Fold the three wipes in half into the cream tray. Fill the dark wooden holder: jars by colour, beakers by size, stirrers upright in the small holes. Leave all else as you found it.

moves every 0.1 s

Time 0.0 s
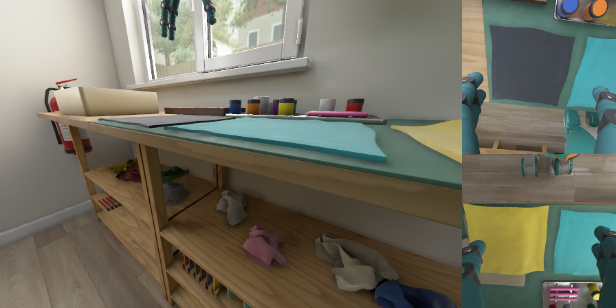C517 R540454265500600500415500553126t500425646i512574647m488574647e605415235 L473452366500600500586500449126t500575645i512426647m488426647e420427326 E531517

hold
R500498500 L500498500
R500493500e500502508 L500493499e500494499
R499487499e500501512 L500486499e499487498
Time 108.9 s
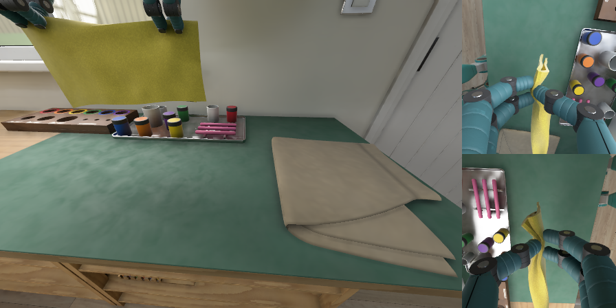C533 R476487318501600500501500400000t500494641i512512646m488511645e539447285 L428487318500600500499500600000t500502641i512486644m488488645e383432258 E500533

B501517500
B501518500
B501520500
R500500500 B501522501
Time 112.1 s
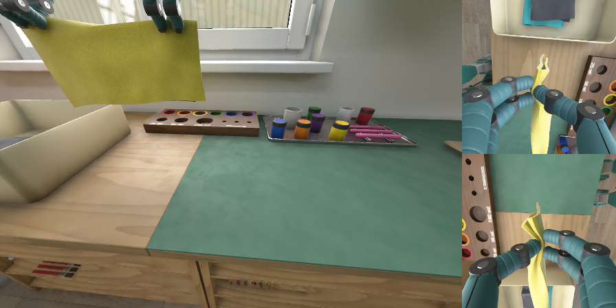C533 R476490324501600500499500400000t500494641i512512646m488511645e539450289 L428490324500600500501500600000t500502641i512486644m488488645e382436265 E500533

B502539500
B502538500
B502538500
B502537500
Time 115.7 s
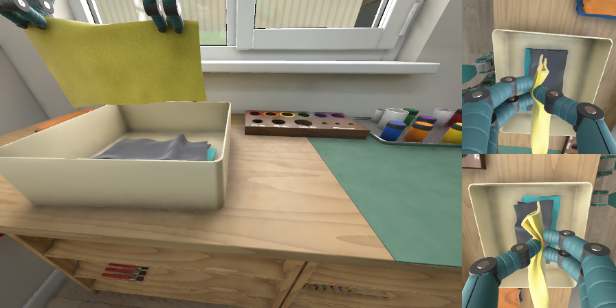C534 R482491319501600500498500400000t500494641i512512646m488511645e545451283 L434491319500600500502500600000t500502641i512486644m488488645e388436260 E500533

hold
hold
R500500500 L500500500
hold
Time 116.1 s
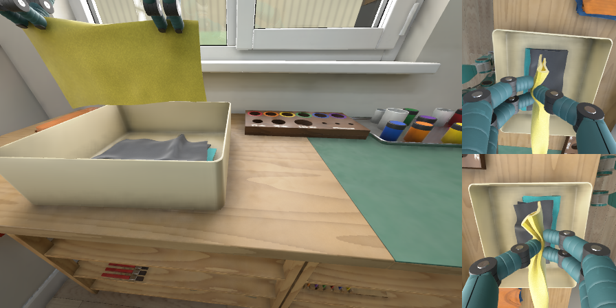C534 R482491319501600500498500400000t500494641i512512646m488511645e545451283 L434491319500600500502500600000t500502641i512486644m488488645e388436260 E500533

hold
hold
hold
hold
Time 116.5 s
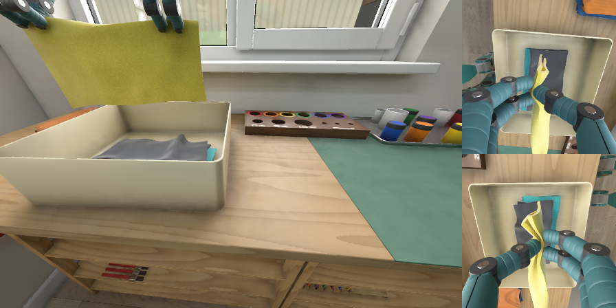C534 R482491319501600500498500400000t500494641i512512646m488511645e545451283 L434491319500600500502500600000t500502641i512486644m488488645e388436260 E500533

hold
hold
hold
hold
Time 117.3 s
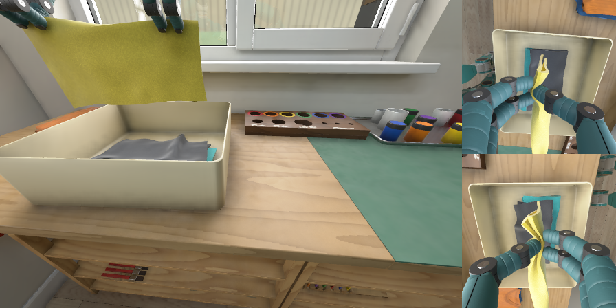C534 R482491319501600500498500400000t500494641i512512646m488511645e545451283 L434491319500600500502500600000t500502641i512486644m488488645e388436260 E500533

R500501504503500500500 L500501505503500500500
R501502508505500500500 L500503508505500500500
R501504512507500500500 L501504511508500500500
R501505515509500500500 L501504515510500500500
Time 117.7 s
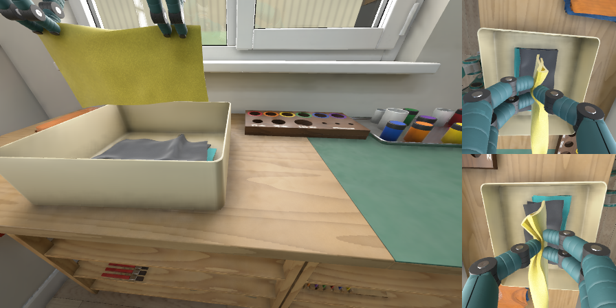C534 R482492323501600509498509400000t500494642i512512646m488511645e545451284 L435492323500600509502491600000t500502641i512487644m488488645e388437260 E500533

R501505516511500500500 L501505517511500500500
R501505517512500501500 L501506517511500500500
R501505517511499501500t500523486 L501506517511500500500
R501507516510499500500 L501507517510500500500
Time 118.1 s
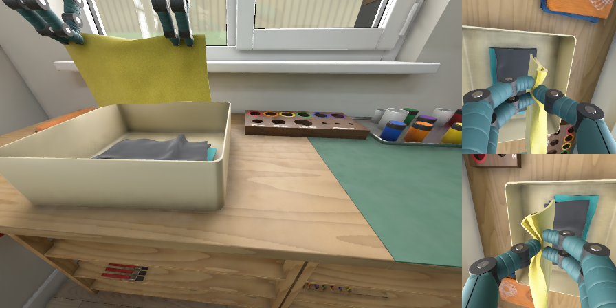C534 R483494331500597526499526403000t500494642i512512646m488511645e548452284 L435494332500597525502475597000t500502641i512487644m488488645e387438260 E500533

R500509514509500500500 L501509515509500500500
R500512511506500500500 L501513511507500500500
R500516508504500500500 L500516508505500500500
R500519504 L500519505
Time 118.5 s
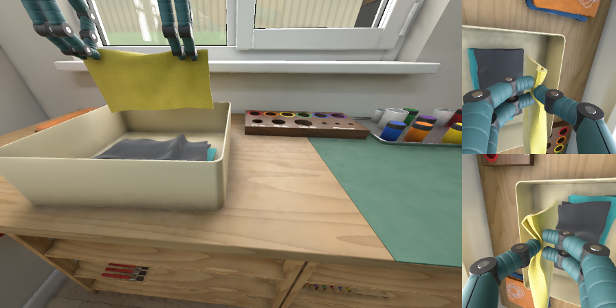C534 R483500335501594534499534406000t500494642i512512646m488511645e549455285 L435501336500594534502466594000t500502641i512487644m488488645e386441260 E500533

R500521503 L500521503
R500522503 L500522502
R500523502 L500522502
R500522502 L500522502e501505503
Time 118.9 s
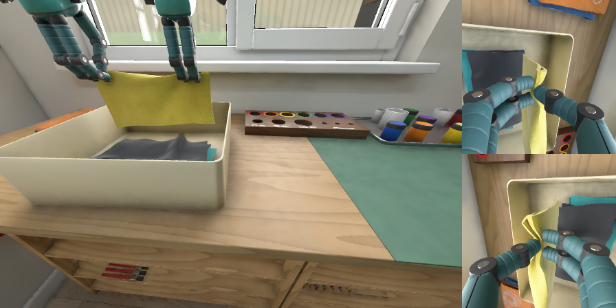C534 R483510336501594534499534406000t500494642i512512646m488511645e550460285 L436510337500594534502466594000t500502641i512487644m488488645e386445262 E500533

R500521502 L500521502
R501520501 L500519502
R500518500 L500519500
R500515498 L500516498
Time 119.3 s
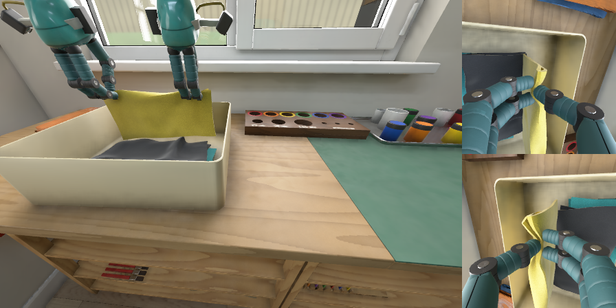C534 R483518337501594534499534406000t500494642i512512646m488511645e550465286 L436519337500594534502466594000t500502641i512487644m488488645e387448264 E500533

R500513496e503503500 L500512496
R500511494 L500510494
R500509493 L500510493
R500509492 L499509492
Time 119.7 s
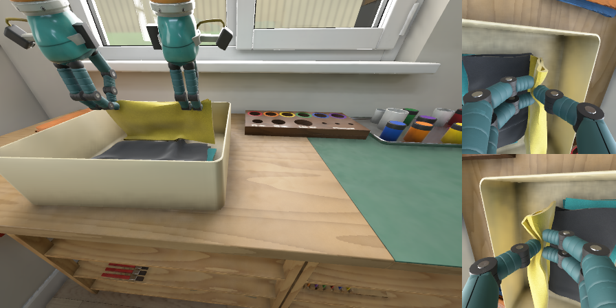C534 R483523334501594534499534406000t500494642i512512646m488511645e551467286 L436524335500594534502466594000t500502641i512487644m488488645e386449263 E500533

R500509490 L499509491
R500508489 L500509489
R501508489 L500508489
R501509489 L500508489
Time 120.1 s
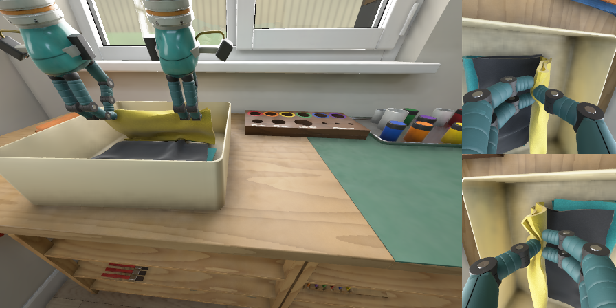C534 R483527330501594534499534406000t500494642i512512646m488511645e553469286 L435527330500594534502466594000t500502641i512487644m488488645e384451262 E500533

R500509489 L500509489
R500509489 L500509489
R500509488 L500509488
R500510488 L500510488
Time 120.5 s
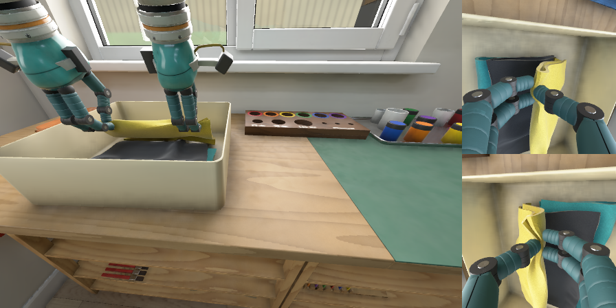C534 R483531324501594534499534406000t500494642i512512646m488511645e554471286 L435531325500594534502466594000t500502641i512487644m488488645e382452260 E500533

R500510488 L500510488
R500510488 L500510488
R500510488 L499510488
R500510487 L499510488
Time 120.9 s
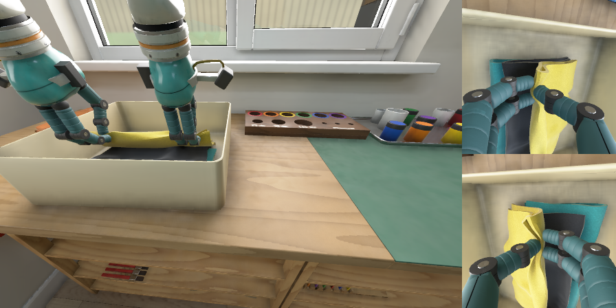C534 R483535319501594534499534406000t500494642i512512646m488511645e555474286 L435536320500594534502466594000t500502641i512487644m488488645e380453258 E500533

R500509487 L500509488e497500497
R500508489 L500508488e498499497
R501507490 L500506489
R500505491 L500505491
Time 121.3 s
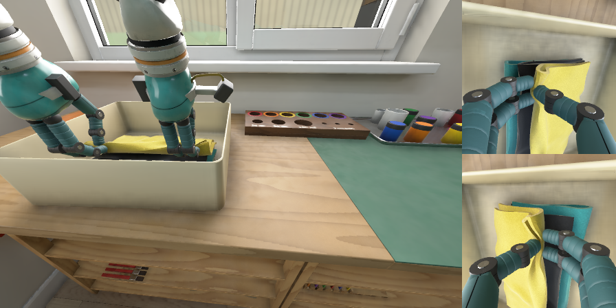C533 R480541312501594534500534406000t500494642i512512646m488511645e553478284 L432541312500594534501466594000t500502641i512487644m488488645e376456253 E500533

R500506492 L500506492
R500503494 L500503495
R500501496 L500501497
hold
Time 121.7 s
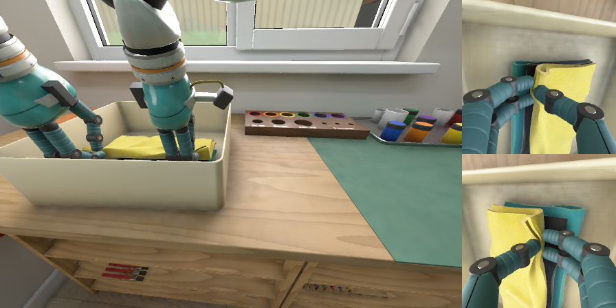C533 R480542310501594534500534406000t500494642i512512646m488511645e553479284 L432543310500594534501466594000t500502641i512487644m488488645e376456253 E500533

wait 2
Rt500522486i500477489m500481491 Lt500479486m500522490
Rt500511493i500487494m500490495 L500500500t500491494i500507497m500512495
Rt500491501i500505499m500507500 Lt500512502i500494501m500495500
Rt500478504i500516501m500518502 Lt500527504i500485503m500484502
Rt500476504i500519501m500520502 Lt500529504i500483503m500481502
Rt500481503m500515502 Li500488502
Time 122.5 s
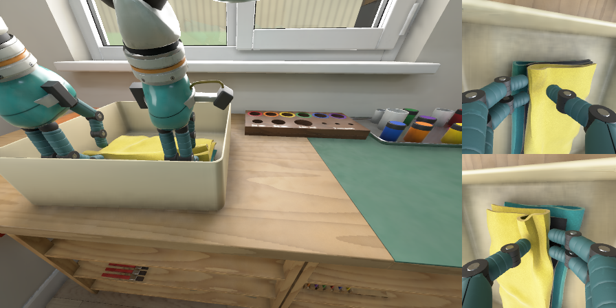C533 R480542310501594534500534406029t500477645i512523646m488523646e553479284 L432543310500594534501466594029t500523645i512476646m488477646e376457253 E500533

Rt500492501i500507501m500506501 Lt500508501m500493501
Rt500499500 Li500499500m500498500
Lt500499500
Ri500499500 Lm500501500
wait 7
R500499500500500501500 L500499499
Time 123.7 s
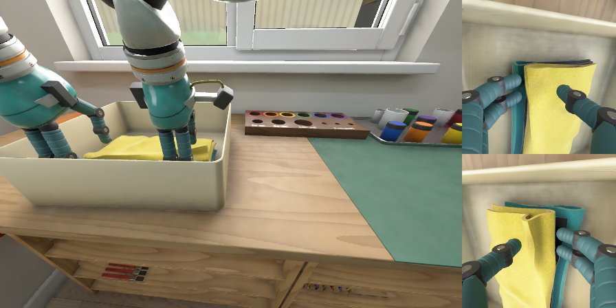C533 R480542310500594534500534406042t500470646i512529647m488529647e553479284 L432543310500594534501466594042t500530645i512471647m488471647e376457253 E500533

R500498499 L500497499
R500495498 L500495498500499499500
R500493497 L500493498
R500491497 L500491497
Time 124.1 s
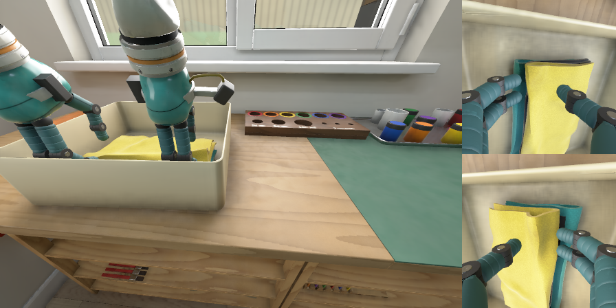C533 R479540309500594534499534406042t500470646i512529647m488529647e553478284 L432540309500594534500466594042t500530645i512471647m488471647e375456252 E500533

R501489497 L500489496
R501486497499500500500 L500486497499500500500
R500484498497500500500 L500484498498500500500
R500480500496500500500 L500480499496500500500
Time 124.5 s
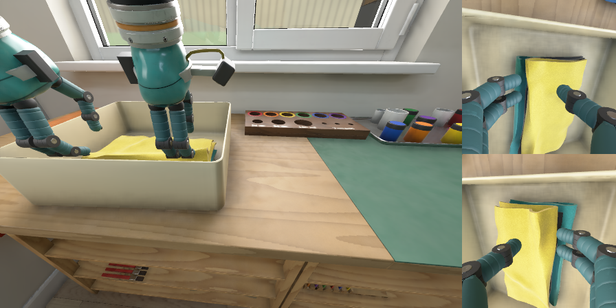C533 R480533308499595532500532405042t500470646i512529647m488529647e554475285 L432534308501595532500468595042t500530645i512471647m488471647e374453250 E500533

R501476501495500500500 L499476500494500500500
R500474501493500500500 L500474501493500500500
R500474501493500500500 L500474501493500500500
R500476501494500500500 L500476501494500500500e505487501
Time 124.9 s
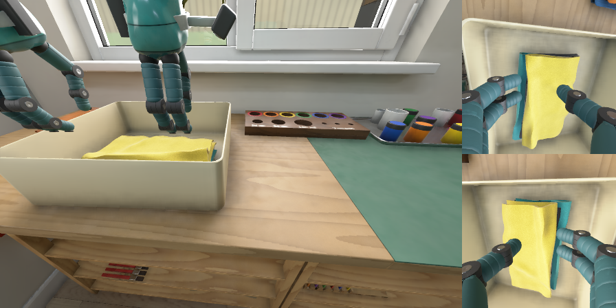C533 R480522308499597522500522403042t500470646i512529647m488529647e554470285 L432522308501597523499477597042t500530645i512471647m488471647e375448249 E500533

R500479501495500500500 L500479501495500500500
R500486500496500500500 L500485500496500500500
R500492501 L500492500497500500500
R500496501499500499500
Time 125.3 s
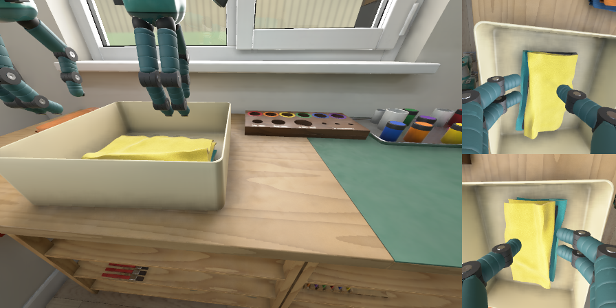C533 R480517308499598518500518402042t500470646i512529647m488529647e553466285 L432517308501598517499483598042t500530645i512471647m488471647e376445249 E500533

L500499501
hold
hold
E500503
E500521
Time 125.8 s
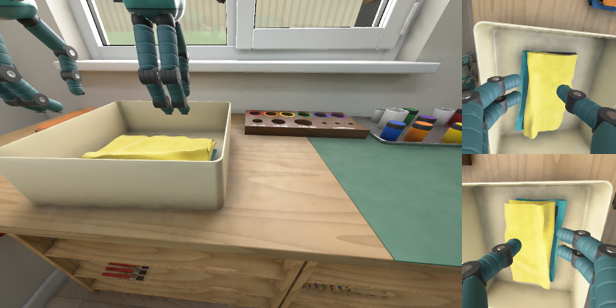C533 R480516308500598517500517402042t500470646i512529647m488529647e553466285 L432517308501598517499483598042t500530645i512471647m488471647e377445250 E500534

E500550
E500576
E500586
E500573
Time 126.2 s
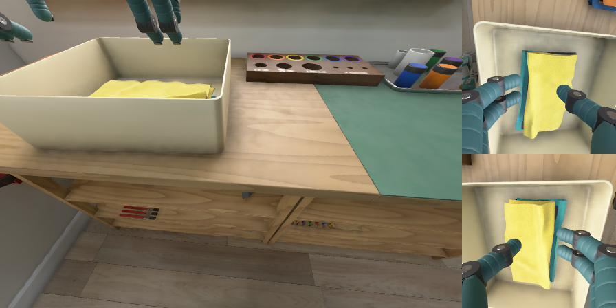C549 R480512311500598517499517402042t500470646i512529647m488529647e553462287 L433512311501598517500483598042t500530645i512471647m488471647e377441253 E500551

hold
hold
hold
hold
hold
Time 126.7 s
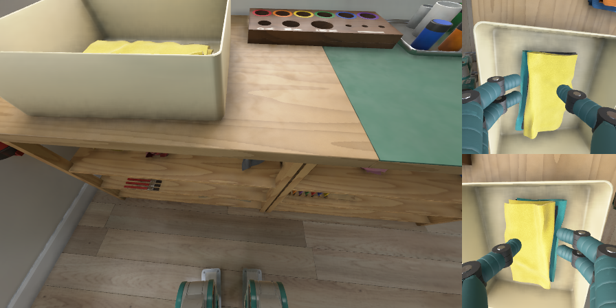C557 R480505316500598517498517402042t500470646i512529647m488529647e552454291 L432505316501598517501483598042t500530645i512471647m488471647e376433258 E500557

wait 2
E498494
E491473
E480442
E470411
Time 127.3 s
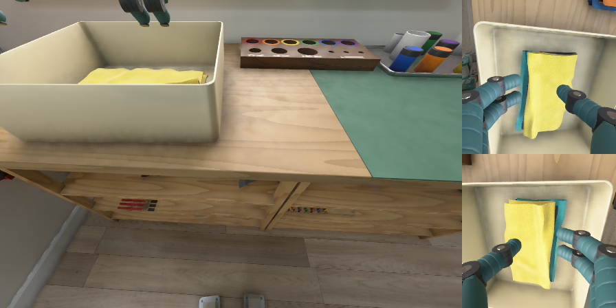C551 R475511318499598517504517402042t500470646i512529647m488529647e549460297 L427511316500598517495483598042t500530645i512471647m488471647e374439255 E497549

E464393
E464395
E472417
E483450
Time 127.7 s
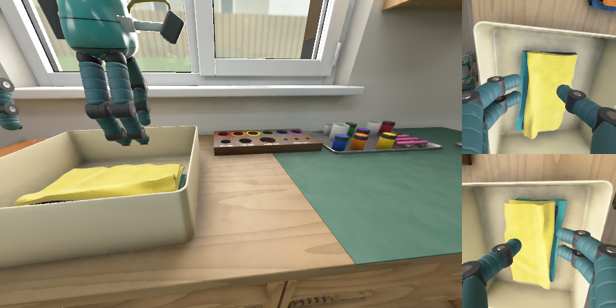C526 R466516308497598517518517403042t500470646i512529647m488529647e542466298 L419516299497598517481483597042t500530645i512471647m488471647e376445231 E489525

hold
hold
hold
hold
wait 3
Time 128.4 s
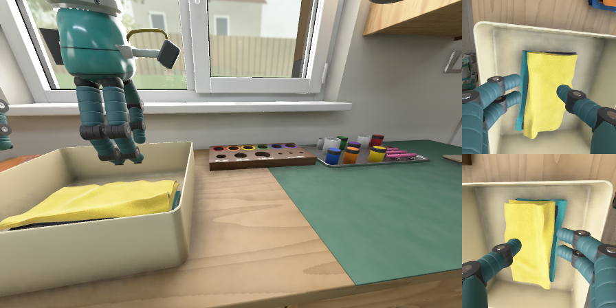C522 R464518306496598517520517404042t500470646i512529647m488529647e540468299 L418518296497598517479483596042t500530645i512471647m488471647e376447227 E488522

B501497500
B502492500
R501500500 B504488500
B505484500
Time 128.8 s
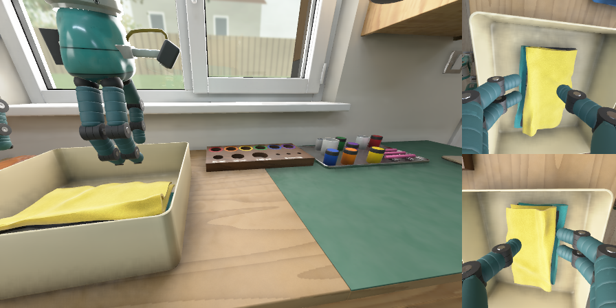C522 R464517306496598517520517404042t500470646i512529647m488529647e539466298 L417517296497598517479482596042t500530645i512471647m488471647e375445227 E488522

B506479500
B507475500
B509472500
B510470500
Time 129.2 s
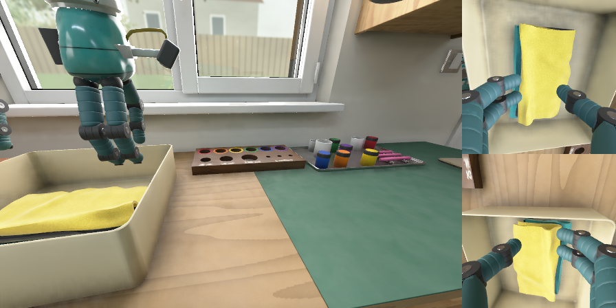C522 R469519305496598517520517404042t500470646i512529647m488529647e543469297 L422519295497598517479482596042t500530645i512471647m488471647e379448226 E488522

B510468500
L500500500 B510465500
B511464500
B511463499
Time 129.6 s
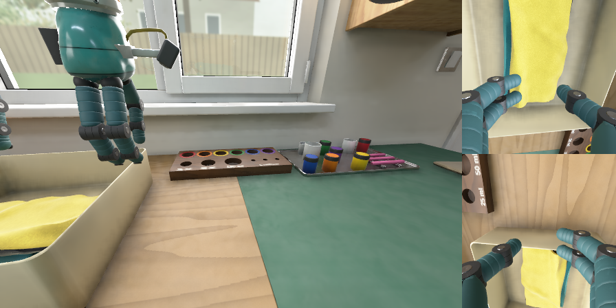C522 R465519308496598517520517404042t500470646i512529647m488529647e539469300 L419519299497598517479482596042t500530645i512471647m488471647e375448229 E488522

B511463499
B511463500
B511464500
B511465500
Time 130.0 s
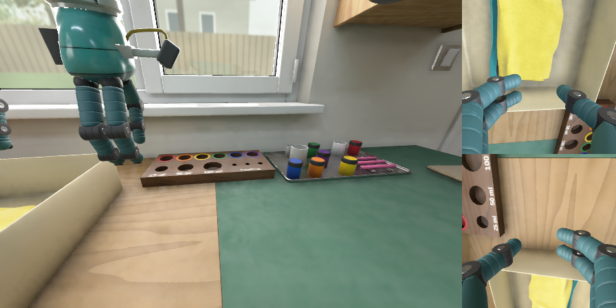C522 R466520310496598517520517403042t500470646i512529647m488529647e540469301 L419520301497598517479483596042t500530645i512471647m488471647e375448231 E488522

B510468500
B509470500
B508473500
B507477500
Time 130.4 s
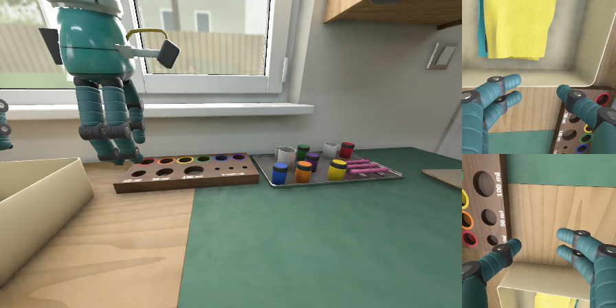C522 R465518308496598517520517404042t500470646i512529647m488529647e540467299 L419518298497598517479483596042t500530645i512471647m488471647e375446229 E488522

B506481500
B505484500
B503488500
B502493500
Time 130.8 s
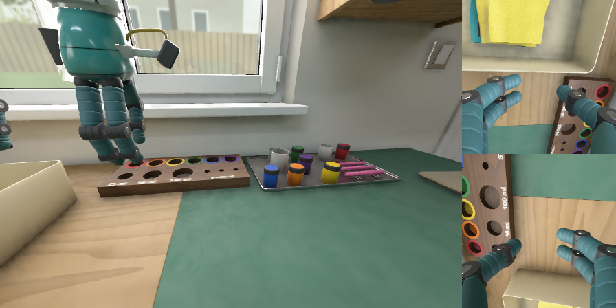C522 R465518306496599517521517404042t500470646i512529647m488529647e541467298 L419518296497598517478483596042t500530645i512471647m488471647e376446227 E488522

hold
hold
hold
hold
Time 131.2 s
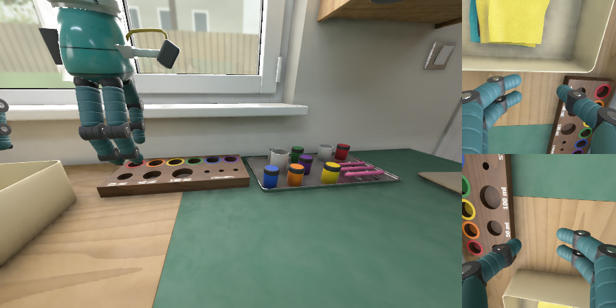C522 R465518306496598517521517404042t500470646i512529647m488529647e541467299 L418518296497598517478483596042t500530645i512471647m488471647e377446227 E488522

hold
R503500501500502501500t500495500i500505500m500504500
R505500502500504501500t500494500i500506500m500506500
R509500503501508502500m500505500
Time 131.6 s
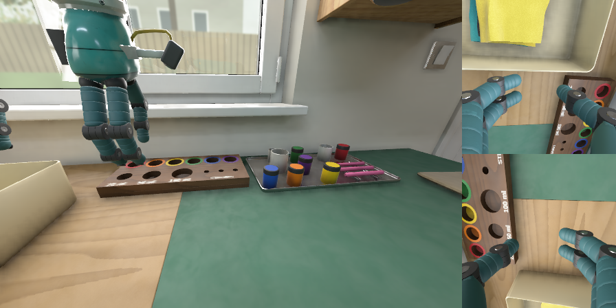C522 R466518307496598517516518403050t500466646i512533647m488533647e542467299 L418518296497598517478483596042t500530645i512471647m488471647e377446227 E488522

R514500504501511503500
R518500506501514504500
R520500507501516505500
R520501506501517505500
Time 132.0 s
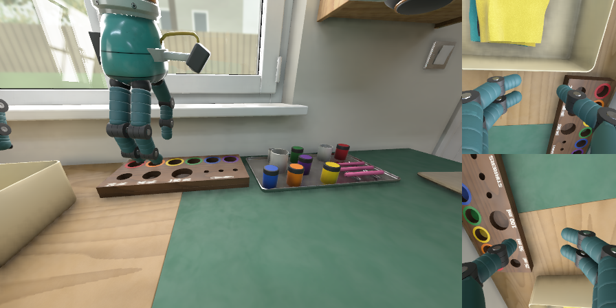C522 R474518309493598520493520402053t500464646i512535647m488534647e551469301 L418518296497598517478483596042t500530645i512471647m488471647e377446227 E488522

R520501506501517505500
R520500507501517504500
R520500507500517504500
R520500507500517505500
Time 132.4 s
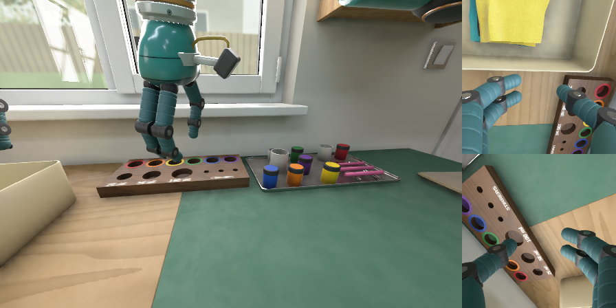C522 R483518312492597523467520408053t500464646i512535647m488534647e560470302 L418518296497598517478483596042t500530645i512471647m488471647e377446227 E488522

R521500507501516505500
R521501507501516505500
R520501507500517506500
R519500508500517506500
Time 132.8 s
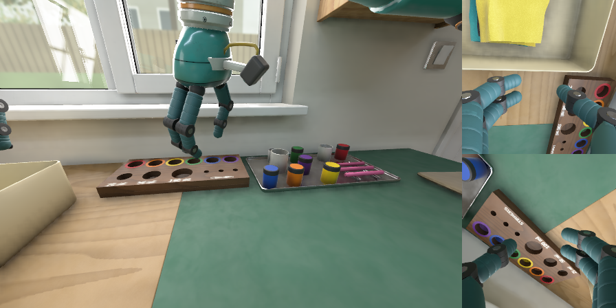C522 R492518315490596527443517420053t500464646i512535647m488534647e570472301 L418518296497598517478483596042t500530645i512471647m488471647e377446227 E488522

R519500509500516506500
R520501509500516506500
R520501509500516506500
R520501509500516507500
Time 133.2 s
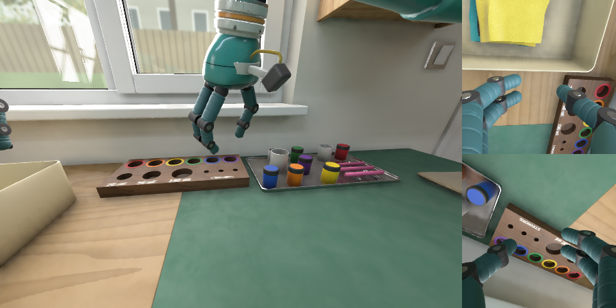C522 R501518320488595530424510436053t500464646i512535647m488534647e580474300 L418518296497598517478483596042t500530645i512471647m488471647e377446227 E488522

R519501509500516507500
R520501509500516506500
R520501509500516506500
R519501509500516507500
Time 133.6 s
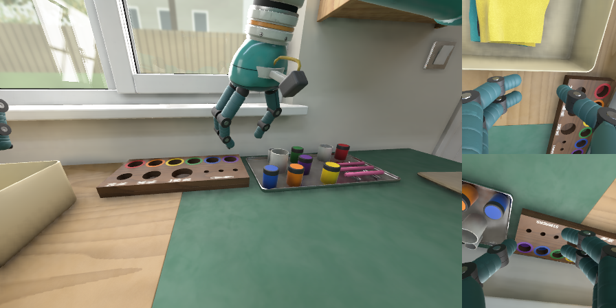C522 R509519324486593533410502457053t500464646i512535647m488534647e589476297 L418518296497598517478483596042t500530645i512471647m488471647e377446227 E488522

R519502509499516508500e521501492
R519501510499515508500
R520501510499515508500
R520501510499516508500
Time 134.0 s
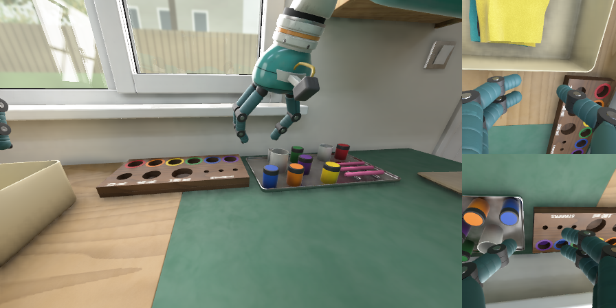C522 R518519328483592536403490480053t500464646i512535647m488534647e599477293 L418518296497598517478483596042t500530645i512471647m488471647e377446227 E488522

R519502511499516508500
R519502511498515508500
R519502510498515508500
R519502510499515508500
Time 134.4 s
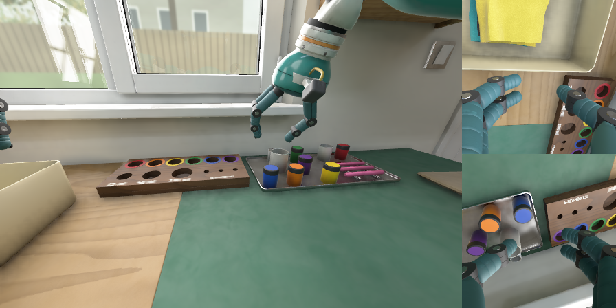C522 R526520332480590538403477503053t500464646i512535647m488534647e607479289 L418518296497598517478483596042t500530645i512471647m488471647e377446227 E488522

R519502510499515508500
R520502511499515508500
R520502511498515509500
R519502511498515509500
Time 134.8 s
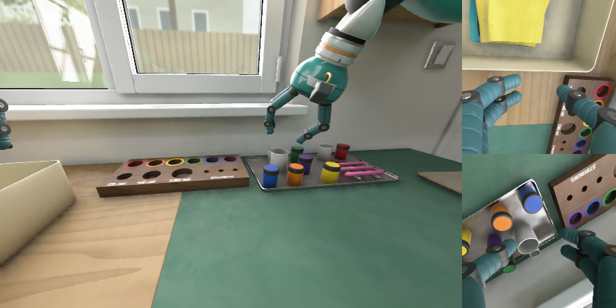C522 R535521337478589541410465526053t500464646i512535647m488534647e614480283 L418518296497598517478483596042t500530645i512471647m488471647e377446227 E488522

R519502511498515509500
R519502512497515509500
R519503512497514509500
R519503512497514509500
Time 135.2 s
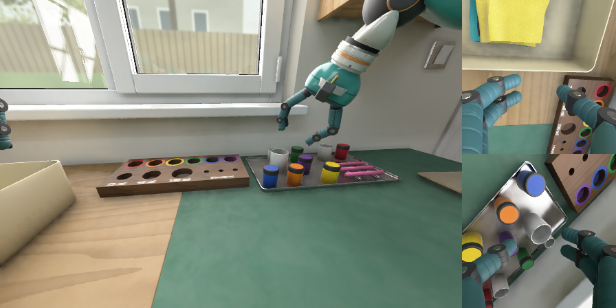C522 R543522342475587542423455546053t500464646i512535647m488534647e619480279 L418518296497598517478483596042t500530645i512471647m488471647e377446227 E488522

R519503511497514510500
R519503512497515510500
R519503512498515509500
R519503512497514509500
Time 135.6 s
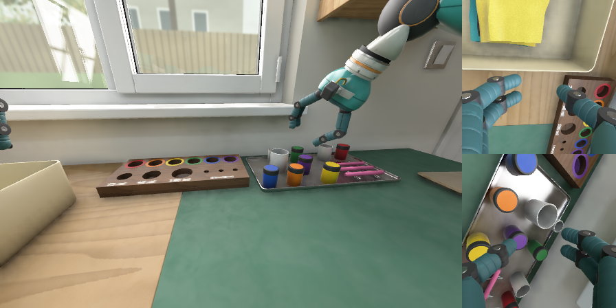C522 R551523348472585545443448563053t500464646i512535647m488534647e624481274 L418518296497598517478483596042t500530645i512471647m488471647e376446227 E488522

R519502512497514510500
R519503512497514510500
R519504512496514510500
R519504512496514510500e505499494
